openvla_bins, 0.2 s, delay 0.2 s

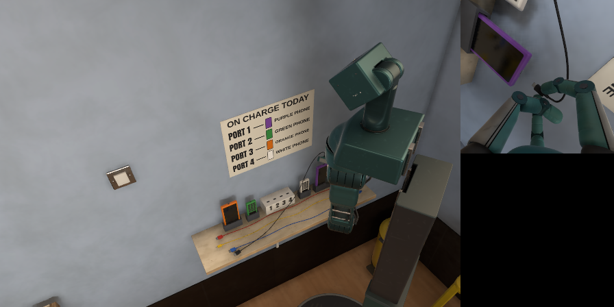R 447 24 1550, -28 -21 94, -33 -90 -30, 23, tips 0 29 107, 14 8 138, -12 7 137. Base. Camera 1285, -12 -75 -65

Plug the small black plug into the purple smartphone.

128 130 131 128 128 128 15 128 128 128 128 128 128 128 128 128 128 128 128
